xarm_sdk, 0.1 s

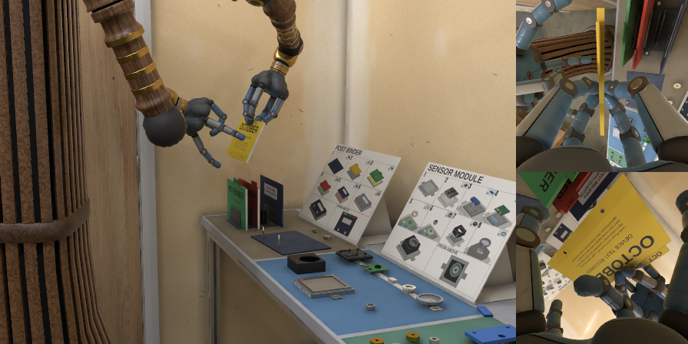R 403 350 323, 84 26 -47, 45 14 88, 65, tips 0 -110 179, 131 0 167, 0 -26 114, -131 0 167. L 476 371 362, -45 -14 -88, 39 86 -33, 8, tips 0 14 177, 13 -2 177, 2 -13 177, -12 2 177. Base. Camera 419 -1686 525, 3 99 -16, 100 -3 0
right.set_servo_cartesian([402.5, 349.5, 323.5, 118.0, -0.1, 107.3])
right.set_gripper_position(282)
right.move_thumb(0.0, -109.9, 178.8)
right.move_index(130.9, 0.0, 167.4)
right.move_middle(0.0, -25.5, 113.6)
right.move_ring(-130.9, 0.0, 167.4)
left.set_servo_cartesian([475.8, 371.5, 362.2, -159.3, -19.2, 148.7])
left.set_gripper_position(36)
left.move_thumb(0.0, 14.3, 177.3)
left.move_index(13.5, -1.7, 177.4)
left.move_middle(1.8, -13.5, 177.3)
left.move_ring(-12.2, 2.3, 176.6)
base.move(0.0, 0.0, 0.0)

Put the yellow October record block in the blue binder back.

right.set_servo_cartesian([405.7, 349.7, 322.7, 117.6, 0.1, 107.3])
right.set_gripper_position(281)
right.move_thumb(0.0, -109.6, 178.9)
right.move_index(130.3, 0.0, 167.6)
right.move_middle(0.0, -25.4, 113.6)
right.move_ring(-130.3, 0.0, 167.6)
left.set_servo_cartesian([475.8, 371.5, 362.6, -159.3, -19.2, 148.7])
left.set_gripper_position(0)
left.move_thumb(2.0, -3.7, 165.3)
left.move_index(-11.5, 14.2, 158.5)
left.move_middle(-7.1, 10.6, 160.3)
left.move_ring(7.8, -13.7, 162.7)
